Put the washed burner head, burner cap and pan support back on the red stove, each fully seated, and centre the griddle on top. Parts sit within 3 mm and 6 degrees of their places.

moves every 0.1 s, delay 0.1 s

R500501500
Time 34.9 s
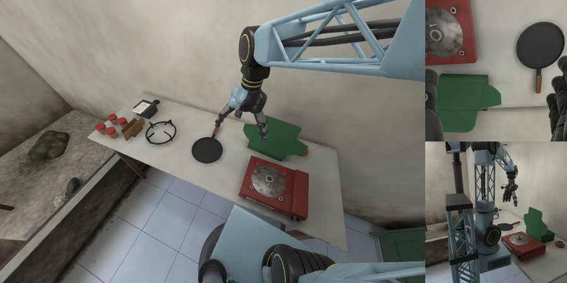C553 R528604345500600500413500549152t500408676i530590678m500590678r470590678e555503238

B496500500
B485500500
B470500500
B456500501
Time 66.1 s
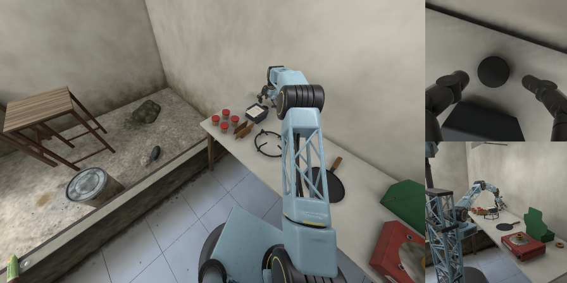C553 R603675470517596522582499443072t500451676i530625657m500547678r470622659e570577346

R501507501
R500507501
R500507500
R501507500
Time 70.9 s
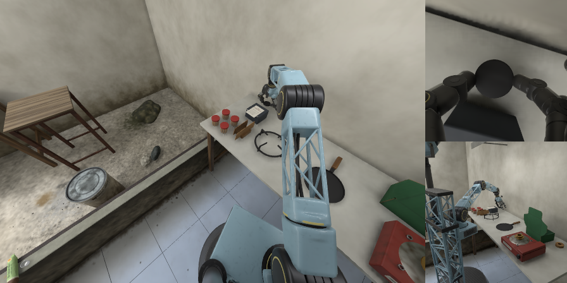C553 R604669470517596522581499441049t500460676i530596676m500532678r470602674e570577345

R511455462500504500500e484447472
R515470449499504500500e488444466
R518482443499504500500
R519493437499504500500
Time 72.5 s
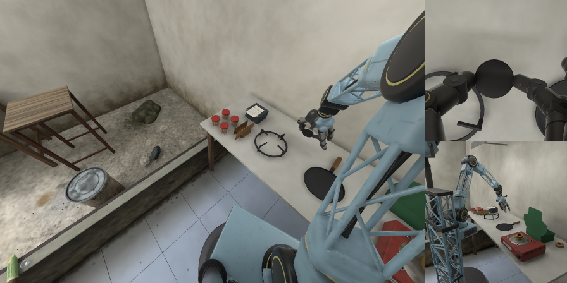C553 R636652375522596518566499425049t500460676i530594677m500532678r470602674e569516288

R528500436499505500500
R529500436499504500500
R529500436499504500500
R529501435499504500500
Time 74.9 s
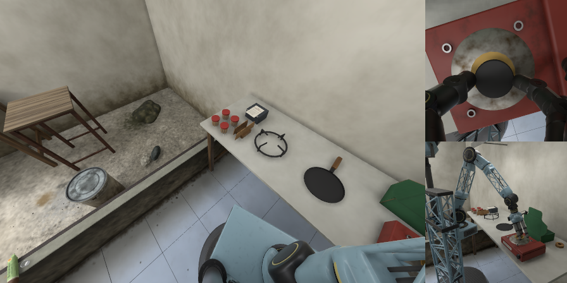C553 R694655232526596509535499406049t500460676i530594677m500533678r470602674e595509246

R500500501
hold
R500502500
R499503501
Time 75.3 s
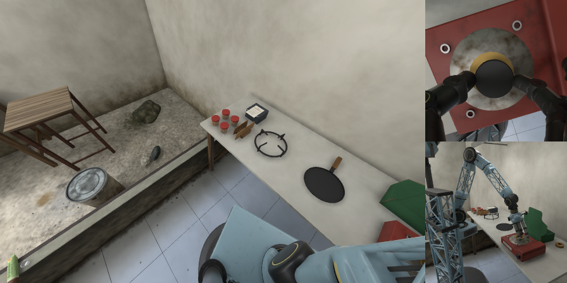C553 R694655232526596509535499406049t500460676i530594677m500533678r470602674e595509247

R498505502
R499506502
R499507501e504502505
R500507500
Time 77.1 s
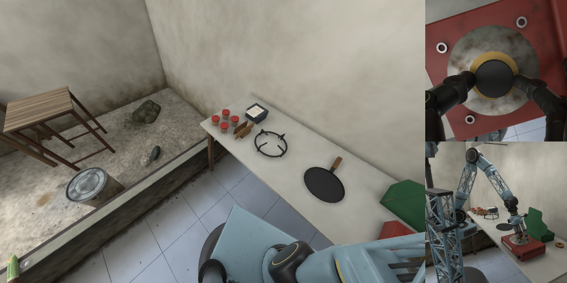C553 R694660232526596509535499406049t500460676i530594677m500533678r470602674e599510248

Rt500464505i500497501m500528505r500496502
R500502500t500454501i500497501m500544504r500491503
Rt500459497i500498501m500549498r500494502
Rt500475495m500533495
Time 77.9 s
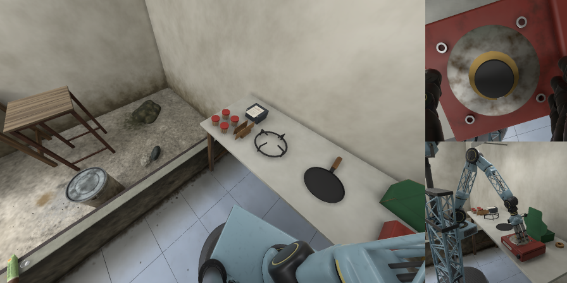C553 R694660232526596509535499406152t500411677i530591678m500589679r470591678e599510249

R493480512500499500500t500505499i500492500m500492500r500492500
R485478528t500509500i500490500m500490500r500490500e465488488
R476485545500499499500t500510500i500490500m500490500r500490500e461488482
R470492556499498499500t500510500i500489500m500490500r500490500e464490485
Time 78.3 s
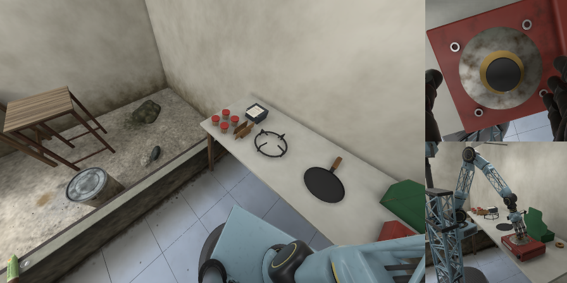C553 R691654238526596509536499407144t500415676i530582678m500582679r470582678e591508247

R468496560t500508500i500489500m500490500r500489500
R468499561500498500500t500506500i500489500m500490500r500489500
R467502561t500506500i500489500m500490500r500489500
R467501561501499499500t500506500i500489500m500490500r500489500
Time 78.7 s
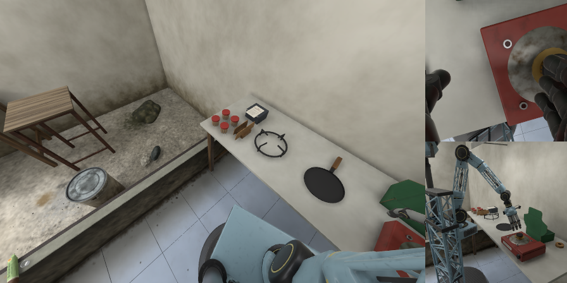C553 R678651260527596508538497407121t500425676i530569678m500570679r470569678e578505243

R466501562500498499500t500508500i500489500m500490500r500489500
R466501562t500508500i500489500m500489500r500489500
R466501562t500509500i500488500m500489500r500489500
R466501562501499500500t500509500i500488500m500489500r500489500
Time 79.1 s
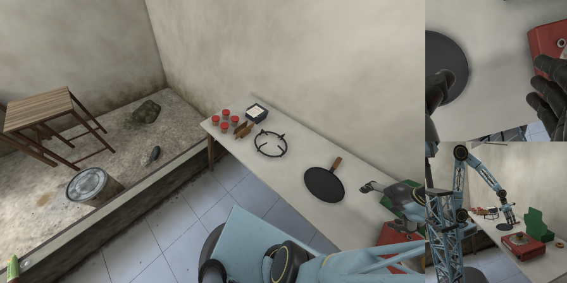C553 R667651282529595508539496408105t500431677i530558678m500559679r470558678e572504244

R466501562501498500500t500510500i500488500m500489500r500488500
R466501562t500510500i500488500m500489500r500488500
R467501562500498500500t500510500i500488500m500488500r500488500
R466501562t500510500i500488500m500488500r500488500
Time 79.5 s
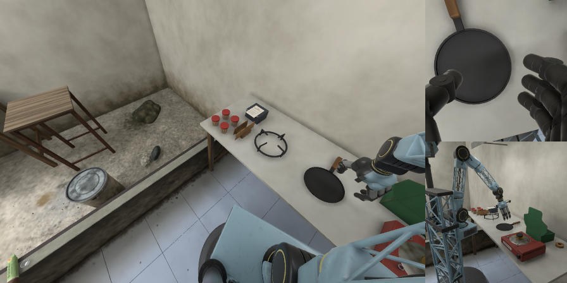C553 R652651310529595508541496409079t500442677i530542678m500545679r470543678e570504250

R467502561501498500500t500510499i500488499m500488499r500488499
R466502561501498500500t500511499i500488499m500488499r500488499
R467501561t500511500i500495500m500493500r500494500
R466501562500498499500t500512500i500496500m500495500r500495500
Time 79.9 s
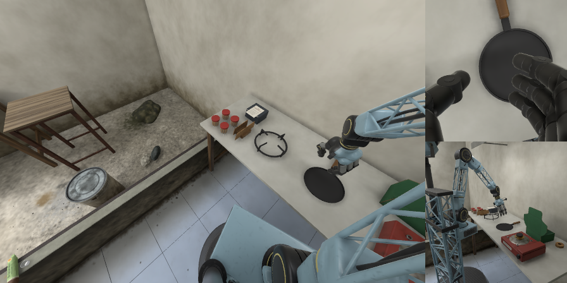C553 R638652334529595509542495410054t500453676i530528678m500531678r470529678e568506261

R467501562t500512500i500498500m500495500r500497500
R467501561t500512500m500496500
R467501561501498500500t500505500i500499500m500499500r500499500
R467503561501498499500t500509498i500494499m500495499r500494499e493514535
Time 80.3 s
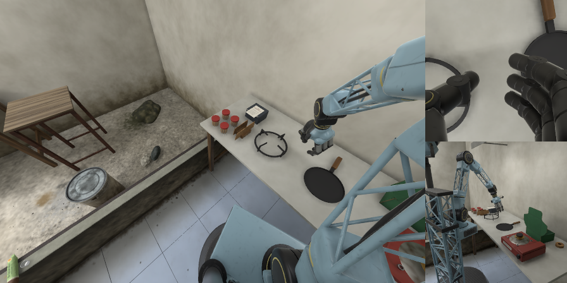C553 R625651359530595508544494410035t500466676i530524678m500524678r470524678e564511276

R467505561500498499500t500502500i500499500m500499500r500499500e496516536
R470515555t500505500e499519538
R475527545500498500500t500507498i500498499m500497499r500498499e498522539
R484534528t500500501i500502500m500501500r500502500e497520533
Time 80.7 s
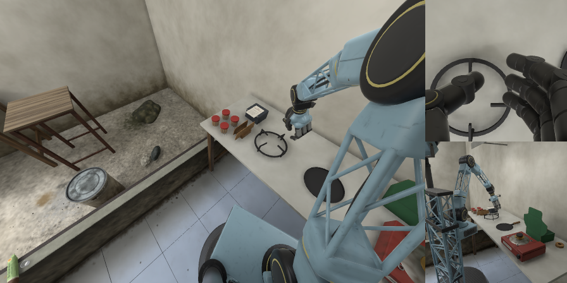C553 R612653383531595508545493411027t500472676i530522677m500522678r470522678e562517291

R493533513t500501500m500502500e501514523
R499523502i500502501m500502501e504507511
R502511499501499500500r500501501e504502503
Re501499498
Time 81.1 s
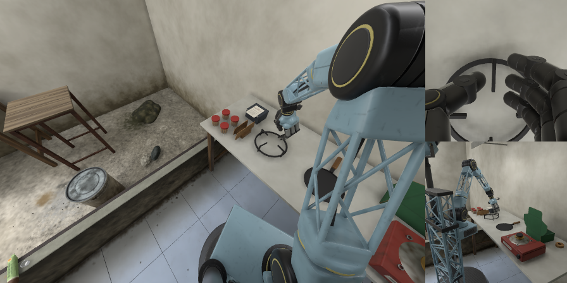C553 R608665391531595508547492412026t500474676i530523677m500523678r470523677e562524302

hold
R500501499
R500504499t500502500i500498500m500498500r500498500
R500512498m500498499
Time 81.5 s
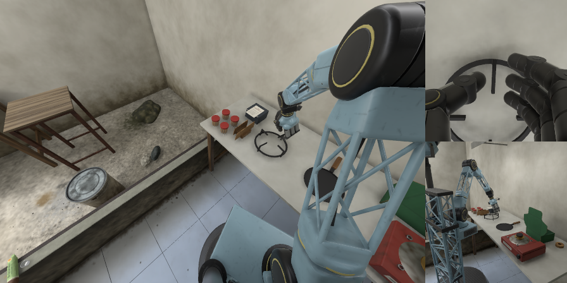C553 R608666391531594509547493412026t500474676i530523678m500523678r470523678e562524302

R501519498t500500501i500499500m500499500r500499500
R501521499t500501500m500499500r500499500
R500517499m500501500r500501500
R500510499m500499500r500499500
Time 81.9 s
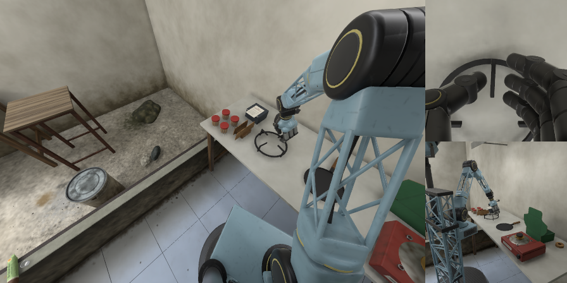C553 R608672390531595509547493412023t500475676i530522678m500522678r470522678e562526305

Rm500499500
R500501500m500499500
Rm500501500
Rm500499500r500499500
Rt500504500i500496500m500496500r500496500
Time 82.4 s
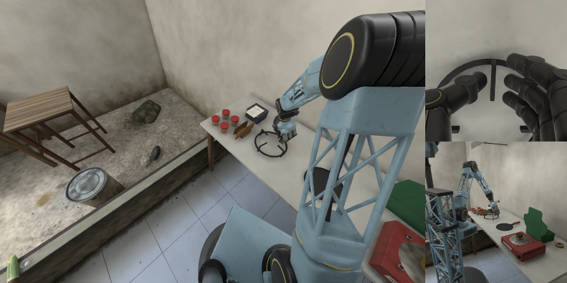C553 R608674390531594509547493412022t500475676i530522678m500521678r470521678e562527306

Rt500505500i500495500m500495500r500495500
Rm500495500r500495500
Rt500505500i500495500m500495500r500495500
Rt500505500i500495500m500495500r500495500
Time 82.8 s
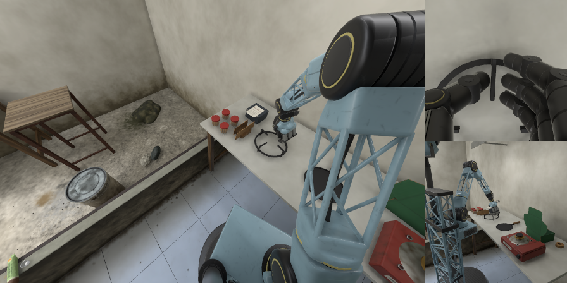C553 R608674390531594509547493412013t500480676i530518678m500517678r470516678e562527306

Rt500505500i500495500m500495500r500495500
Rt500499500i500495500m500495500r500495500
Rt500499500i500495500m500495500r500495500
Rt500498500i500495500m500495500r500495500
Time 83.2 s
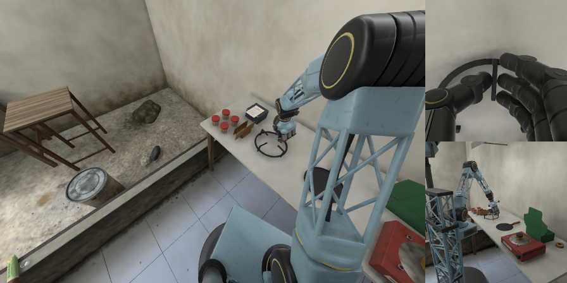C553 R608674390531594509547493412005t500482676i530512678m500511678r470511678e562527306

Rt500502500i500499500m500499500r500499500
Rt500514494i500495497m500494497r500494497
Rt500525488i500489494m500488494r500489494
Rt500530484i500486493m500484492r500486493
Rt500527485
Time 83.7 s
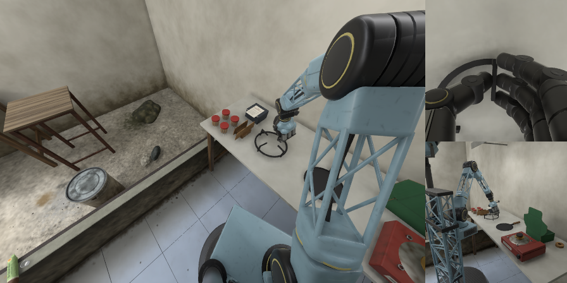C553 R608674390531594509547493412001t500485675i530509677m500509678r470506677e562527306

Rt500527486i500486494r500487494
Rm500484492
hold
R500500500500501500500
hold
R500500500500500500500
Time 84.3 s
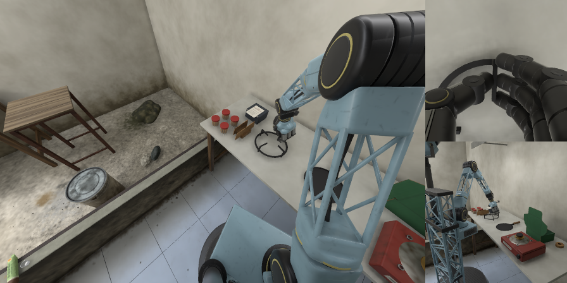C553 R608674390532594509547493412000t500486675i530508677m500509678r470506677e561527306

R501496499
R500482499
R501465499500501501500e505484477
R502446497500502501500i500488495r500485492e506479468
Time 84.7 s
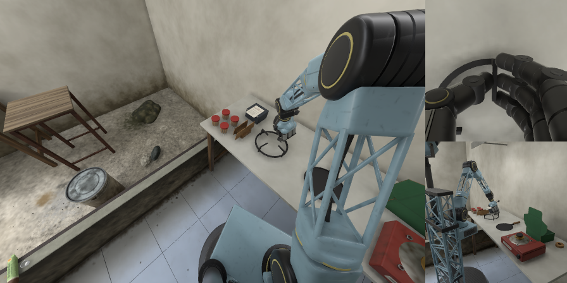C553 R608672390532594509547493412000t500486675i530507677m500508678r470507678e561526305

R506438492500503501500e506476462
R514441479500504501500e506476457
R524453464499505501500e508477455
R533469451499505501500
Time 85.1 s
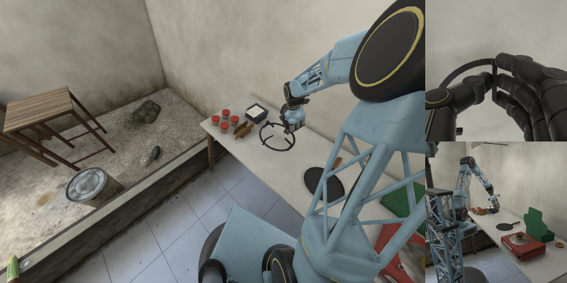C553 R611650386532594509544494410000t500486675i530507677m500508678r470507677e563517290

R536481445499505501500
R538492442499506501500
R539497441499506501500
R539500441499506501500
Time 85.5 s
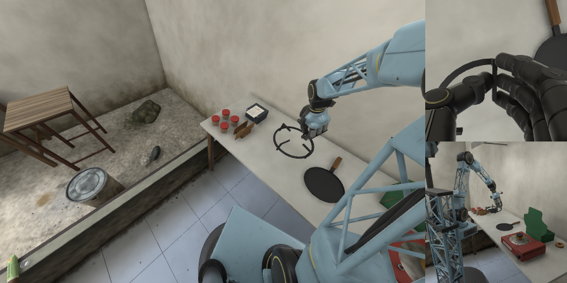C553 R624640366533594507537494407000t500486675i530507677m500508678r470507677e566510273

R539499441499505501500
R538499441498505501500
R539500441498506501500
R538500441499506501500
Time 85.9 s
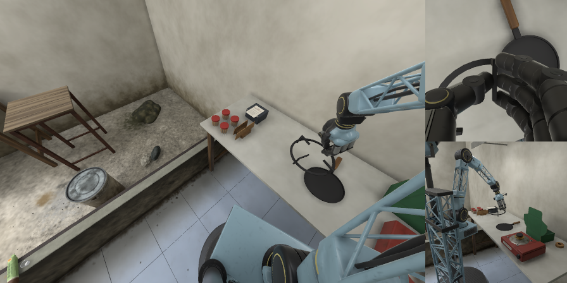C553 R640640342532595504530494405000t500486675i530507677m500508678r470507677e568506261

R539500442499506501500
R538500441499506501500
R538500442499505501500
R538499442499505501500
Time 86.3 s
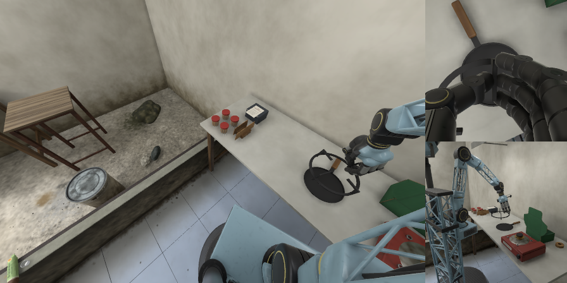C553 R655640318532595501523493403000t500486675i530507677m500508678r470507677e570505252

R539499441499506500500
R538500441499506500500
R538500441499505501500
R539500442499505501500t500526486i500489495m500483492r500484492
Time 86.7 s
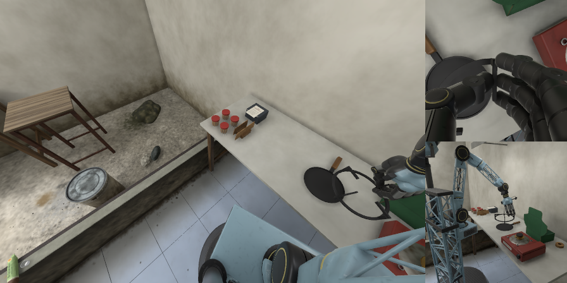C553 R671640295532595498515493401000t500486675i530507677m500508678r470507677e572504247

R539500442499506501500
R538500442499506501500
R538499441499505501500
R539499441499505500500
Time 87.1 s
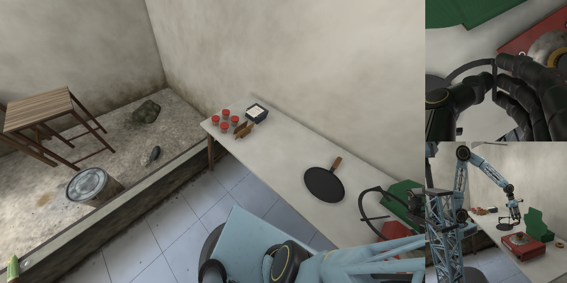C553 R686640271530595496508493401000t500486675i530507677m500508678r470507677e577505247

R538500441499506500500
R538500442499506500500
R537504444500506501500
R532516451500506501500
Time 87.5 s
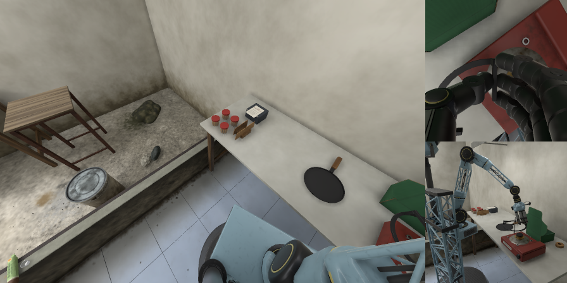C553 R702640248530595493501493400000t500486675i530507677m500508678r470507677e587507249

R524528462500505501500
R513533480499504500500
R504527494499503500500
R499515501
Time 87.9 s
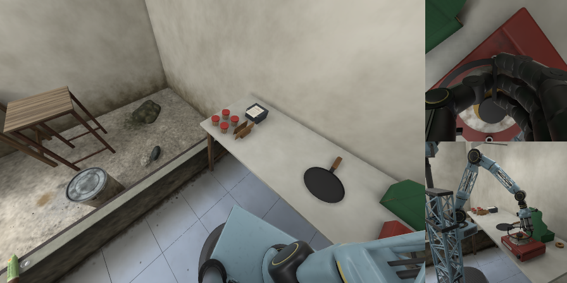C553 R712649232528596492494493400000t500486675i530507677m500508678r470507677e602512251

R498506502
hold
hold
hold
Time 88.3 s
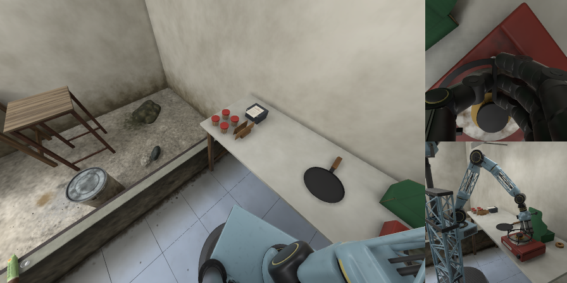C553 R712653232529595491493492401000t500486675i530507677m500508678r470507677e605513253

Ri500489496r500483491
hold
R499502499499501501500
R499505499498502501500
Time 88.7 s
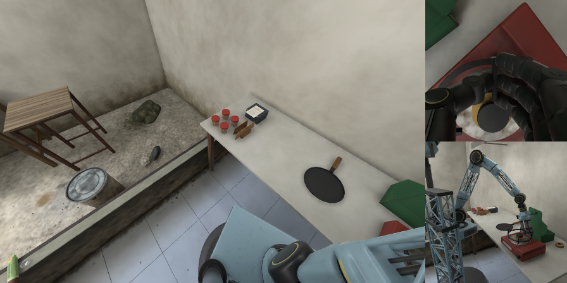C553 R712653232529595490492492401000t500486675i530508677m500508678r470507677e605513253

R499506499497502500500
R499506499497502500500
R499505499
R499506499
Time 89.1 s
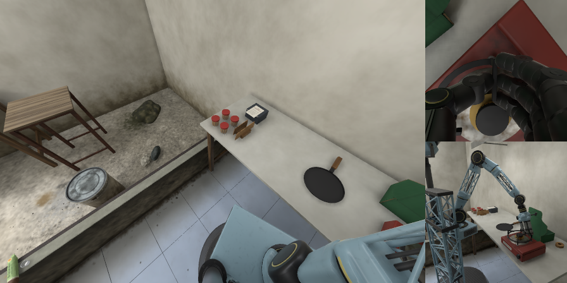C553 R711656231529595486490489401000t500486675i530508677m500508678r470506677e606514256

R500506500
R499506500
hold
R499502500
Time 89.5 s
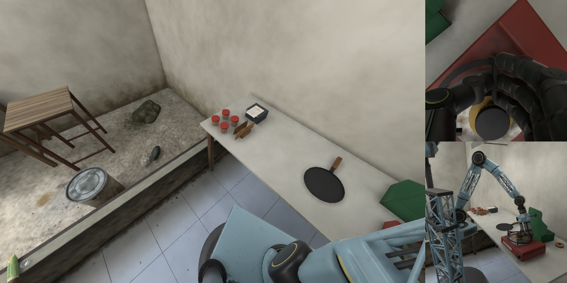C553 R711658231529595486490488401000t500486675i530508677m500508678r470506677e607515257

hold
hold
R500500500
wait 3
R500501500500500500500t500520491i500492497m500487494r500487494
R500502500t500507497i500497499m500495498r500496498
Rt500499500i500501500m500501500r500501500
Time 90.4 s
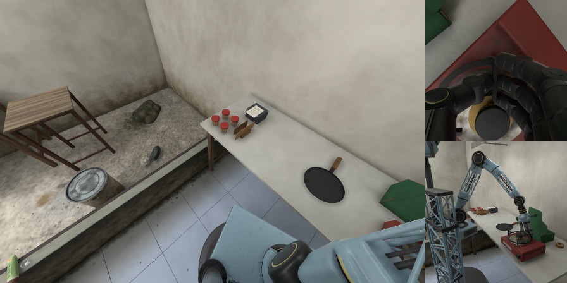C553 R711658231530594486490489401000t500486675i530508677m500508678r470507677e607515257

hold
Rt500499500i500501500m500501500r500501500
Ri500501500
Rt500497500i500503500m500503500r500503500
Rt500492500i500510500m500509500r500510500
Rt500487500i500516500m500513500r500515500
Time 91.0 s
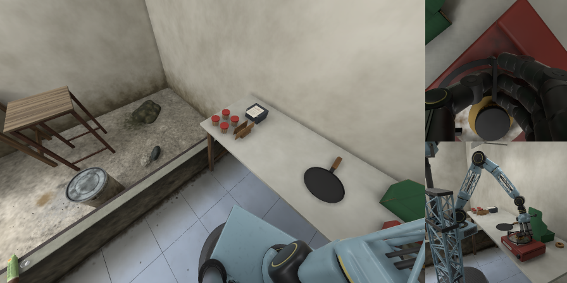C553 R711658231529595486489489401005t500483675i530510677m500511678r470509678e607515257

Rt500486501i500516501m500514500r500516500
Rt500487501i500513501m500513500r500514500
Ri500509500m500510500r500510500
Ri500505500
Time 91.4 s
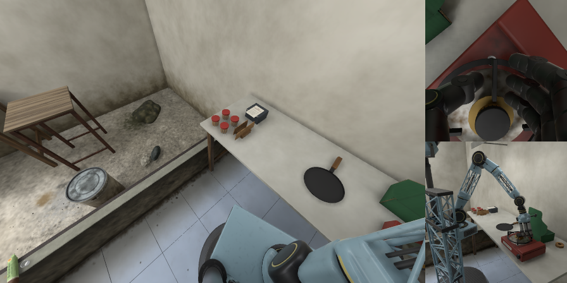C553 R711658231529595486490489401032t500470676i530526678m500525678r470525678e607515257

Rt500499500
hold
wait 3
R500498500
R499485501500499501500
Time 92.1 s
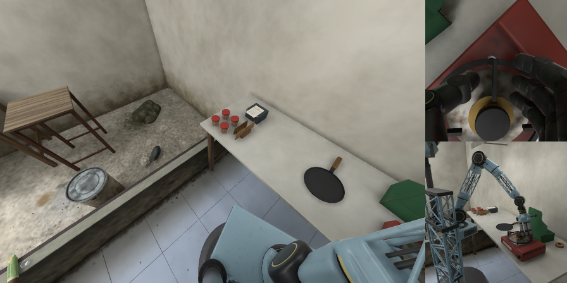C553 R711658231529595486490489401042t500466676i530531678m500532678r470531678e607515257

R497471505501496501500
R487465521501492502500
R476470537502489503500
R467482552501488504500
